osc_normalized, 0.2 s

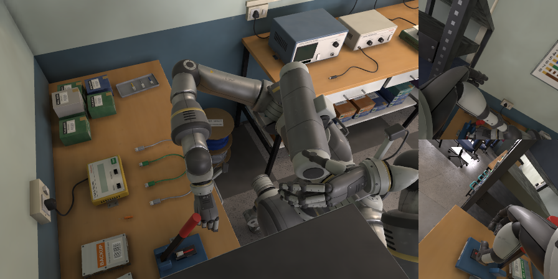R 562 64 176, 3 3 -100, 10 99 4, 16, tips 14 19 90, 14 57 91, 5 37 62, -8 34 56, -18 33 50. L 436 167 547, 54 -79 -30, -83 -55 -8, 81, tips 13 10 103, 18 -89 104, 3 -89 105, -11 -90 102, -24 -88 86. Camera 690 371 1004, -22 -57 -79, -93 36 1

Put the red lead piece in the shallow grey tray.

[0.106, 0.029, -0.263, -0.026, -0.004, 0.049, 0.72, 0.004, 0.006, 0.001, 0.003, -0.007, 0.001, 0.000, 0.000, 0.000, 0.000, 0.000, 0.000, 0.000, 0.000, 0.000, 0.000, 0.000, 0.000, 0.000, 0.000, 0.000, -1.00, 0.000, 0.000, 0.000, 0.000, 0.000, 0.000, 0.000, 0.000, 0.000, 0.000, 0.000, 0.000, 0.000, 0.000, 0.000]
